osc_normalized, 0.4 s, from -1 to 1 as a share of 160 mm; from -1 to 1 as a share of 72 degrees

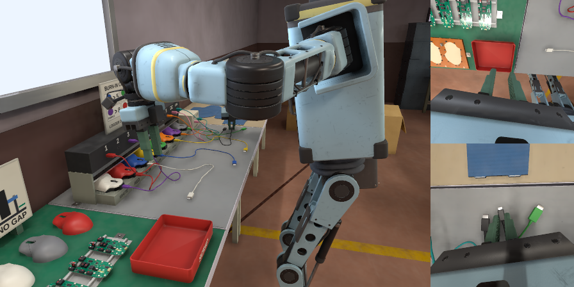R 406 -528 15, 8 -41 -91, -98 -21 0, 12. L 405 443 247, -14 2 -99, -17 -99 0, 28. Base. Camera 83 1078 526, 24 -91 -35, -97 -25 -1

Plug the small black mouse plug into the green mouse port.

[0.023, 0.063, 0.312, -0.003, -0.001, 0.024, 1.00, 0.000, 0.000, 0.000, 0.000, 0.000, 0.000, 0.50, 0.000, 0.000, 0.000]
